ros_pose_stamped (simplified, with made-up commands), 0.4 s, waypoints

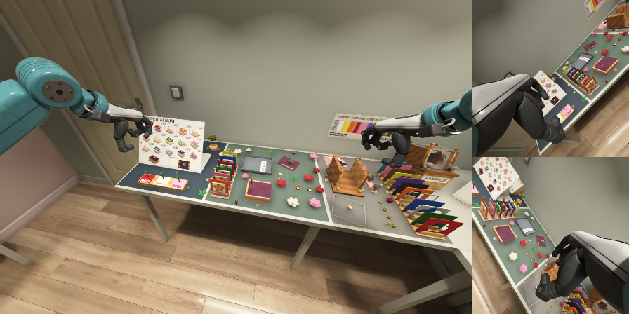R 500 -324 422, 0 0 -100, 97 22 0, 28, tips 16 17 107, 16 76 108, 6 44 74. L 499 326 421, 0 0 -100, -98 22 0, 27, tips 16 -18 107, 16 -76 107, 6 -43 74. Base. Head 5 39. Camera 118 8 702, 78 7 -62, 9 -100 0
right_pose: {position: {x: 0.5003, y: -0.3238, z: 0.4216}, orientation: {x: 0.623, y: 0.782, z: -0.002, w: 0.001}}
right_gripper: {position: 0.0279}
right_thumb: {thumb_x: 0.0160, thumb_y: 0.0171, thumb_z: 0.1068}
right_index: {index_x: 0.0161, index_y: 0.0764, index_z: 0.1076}
right_middle: {middle_x: 0.0061, middle_y: 0.0438, middle_z: 0.0744}
left_pose: {position: {x: 0.4989, y: 0.3259, z: 0.4211}, orientation: {x: 0.624, y: -0.781, z: 0.000, w: 0.001}}
left_gripper: {position: 0.0271}
left_thumb: {thumb_x: 0.0163, thumb_y: -0.0176, thumb_z: 0.1067}
left_index: {index_x: 0.0163, index_y: -0.0759, index_z: 0.1072}
left_middle: {middle_x: 0.0062, middle_y: -0.0435, middle_z: 0.0741}
base: {forward: 0.0000, left: 0.0000, turn_left: 0.000}
head: {pan: 0.094, tilt: 0.675}

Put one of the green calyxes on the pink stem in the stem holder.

right_pose: {position: {x: 0.5002, y: -0.3237, z: 0.4213}, orientation: {x: 0.623, y: 0.782, z: -0.003, w: 0.001}}
right_gripper: {position: 0.0283}
right_thumb: {thumb_x: 0.0160, thumb_y: 0.0170, thumb_z: 0.1067}
right_index: {index_x: 0.0164, index_y: 0.0758, index_z: 0.1073}
right_middle: {middle_x: 0.0061, middle_y: 0.0442, middle_z: 0.0743}
left_pose: {position: {x: 0.4989, y: 0.3256, z: 0.4212}, orientation: {x: 0.624, y: -0.781, z: 0.000, w: 0.001}}
left_gripper: {position: 0.0277}
left_thumb: {thumb_x: 0.0167, thumb_y: -0.0174, thumb_z: 0.1065}
left_index: {index_x: 0.0163, index_y: -0.0761, index_z: 0.1072}
left_middle: {middle_x: 0.0062, middle_y: -0.0435, middle_z: 0.0740}
base: {forward: 0.0179, left: 0.0034, turn_left: 0.020}
